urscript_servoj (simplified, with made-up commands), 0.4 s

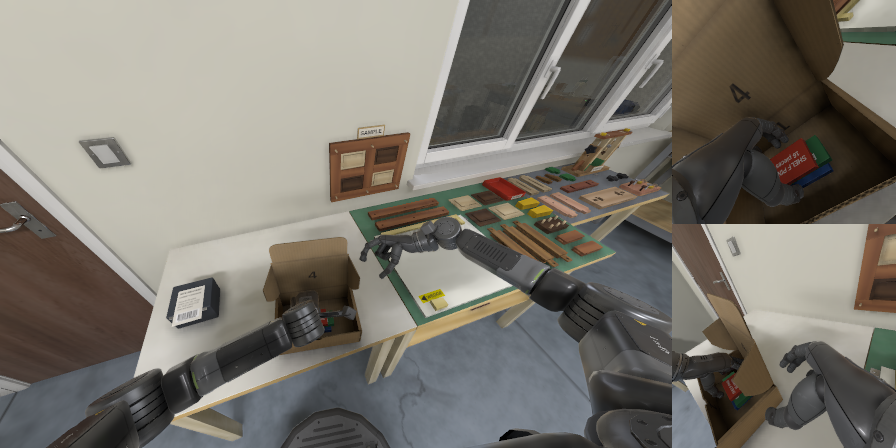R joints 45 53 -58 82 121 -51 -13, 461 -186 171, -37 65 -67, 88 48 -1, 63, tips 15 8 124, 24 85 125, 6 86 125, -10 40 66, -21 39 60. L joints 33 18 -72 104 2 -85 73, 392 6 52, 0 0 -100, -100 0 0, 66, tips 15 -6 124, 24 -87 126, 6 -86 125, -10 -41 63, -21 -39 57. Torso joints 390. Base. Camera 74 -15 708, 73 -11 -67, -15 -99 0
right: servoj([0.7826, 0.9250, -1.0114, 1.4396, 2.1123, -0.8979, -0.2199])
right: rq_move(89)
right: set_thumb([0.015, 0.008, 0.124])
right: set_index([0.024, 0.085, 0.125])
right: set_middle([0.006, 0.086, 0.125])
right: set_ring([-0.010, 0.040, 0.066])
right: set_little([-0.021, 0.039, 0.060])
left: servoj([0.5815, 0.3206, -1.2579, 1.8158, 0.0374, -1.4904, 1.2709])
left: rq_move(81)
left: set_thumb([0.015, -0.006, 0.124])
left: set_index([0.024, -0.087, 0.126])
left: set_middle([0.006, -0.086, 0.125])
left: set_ring([-0.010, -0.041, 0.063])
left: set_little([-0.021, -0.039, 0.057])
set_torso([0.390])
set_base([0.000, 0.000, 0.0000])

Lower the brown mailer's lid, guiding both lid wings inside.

right: rq_move(87)
right: set_thumb([0.016, 0.008, 0.124])
right: set_index([0.024, 0.086, 0.125])
left: servoj([0.6075, 0.3373, -1.2375, 1.9002, 0.0782, -1.5451, 1.2242])
left: rq_move(80)
left: set_thumb([0.016, -0.006, 0.124])
left: set_ring([-0.010, -0.041, 0.066])
left: set_little([-0.021, -0.039, 0.060])
set_base([0.000, 0.000, -0.0001])
